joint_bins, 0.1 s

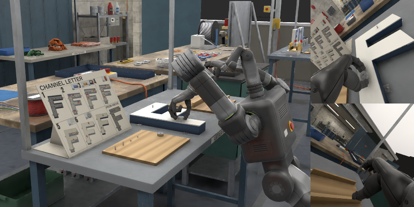R joints 72 87 -12 138 50 -86 60, 480 -397 161, 60 -23 -77, 72 -26 64, 86, tips 15 -4 124, 21 98 125, 4 97 125, -13 98 122, -27 94 107. L joints 163 24 -111 126 98 -77 106, 434 60 48, 0 0 -100, -98 -20 0, 30, tips 15 -24 124, 24 -70 125, 6 -69 125, -10 -40 66, -22 -39 59. Torso joints 96. Base. Camera -293 1635 566, 46 -85 -25, -88 -48 1

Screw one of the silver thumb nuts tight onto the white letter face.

126 130 128 129 128 130 130 229 128 128 128 128 128 128 128 128 128 128 128 128 128 128 128 117 117 133 114 140 102 165 81 128 128 128 128 128 128 128 128 128 128 128 128 128 128 128 129 128 128 128
